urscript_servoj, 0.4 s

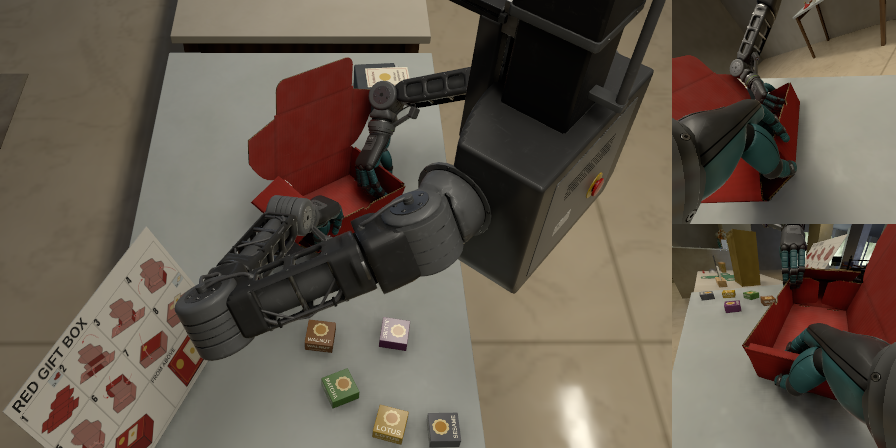R joints 36 38 -63 70 109 -74 -64, 395 -163 32, -53 13 -84, 11 99 9, 4, tips 16 38 123, 23 56 124, 5 57 124, -12 58 121. L joints 61 56 -99 119 68 -29 -16, 362 83 118, 2 -8 -100, -20 98 -8, 33, tips 15 -23 125, 21 -70 126, 4 -72 125, -12 -72 122. Torso joints 450. Base. Camera -321 872 1416, 41 -49 -77, -76 -65 1
servoj([0.6217, 0.6645, -1.0979, 1.2295, 1.8952, -1.2981, -1.1118]) # right
rq_move(245) # right
set_thumb([0.016, 0.038, 0.123]) # right
set_index([0.023, 0.056, 0.124]) # right
set_middle([0.005, 0.057, 0.124]) # right
set_ring([-0.012, 0.058, 0.121]) # right
servoj([1.0568, 0.9818, -1.7308, 2.0814, 1.1935, -0.5085, -0.2745]) # left
rq_move(167) # left
set_thumb([0.015, -0.023, 0.125]) # left
set_index([0.021, -0.070, 0.126]) # left
set_middle([0.004, -0.072, 0.125]) # left
set_ring([-0.012, -0.072, 0.122]) # left
set_torso([0.450])
set_base([0.000, 0.000, 0.0000])

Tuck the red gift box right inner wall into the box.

servoj([0.6051, 0.6850, -1.0933, 1.2741, 1.8825, -1.2531, -1.0849]) # right
rq_move(255) # right
set_thumb([0.017, 0.048, 0.119]) # right
set_index([0.021, 0.051, 0.123]) # right
set_middle([0.005, 0.056, 0.124]) # right
set_ring([-0.012, 0.057, 0.121]) # right
servoj([1.1358, 1.0370, -1.6681, 2.1976, 1.2587, -0.6137, -0.2316]) # left
set_index([0.020, -0.073, 0.126]) # left
set_middle([0.005, -0.068, 0.125]) # left
set_base([0.000, 0.000, -0.0001])
